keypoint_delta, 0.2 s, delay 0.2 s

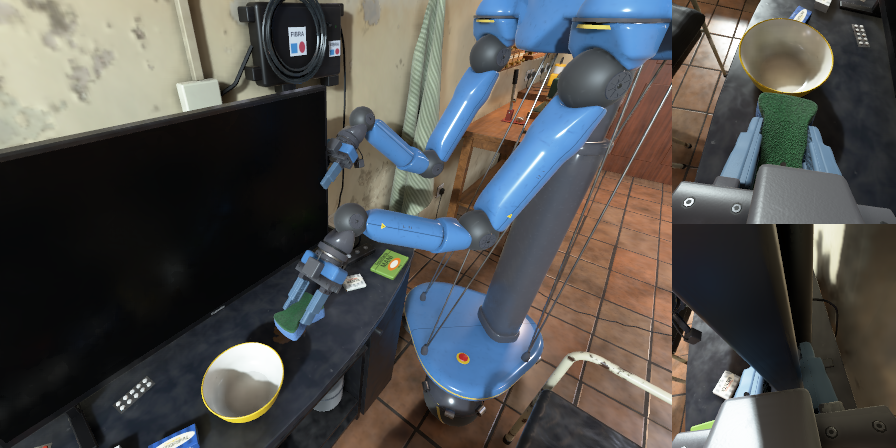R -44 391 805, -54 58 -61, -75 0 66, 33. L -78 525 457, -49 67 -55, -74 0 67, 43. Camera 1370, 0 55 83, 100 0 0

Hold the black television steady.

R500500500496501502503501497 L458499438498502511486502511
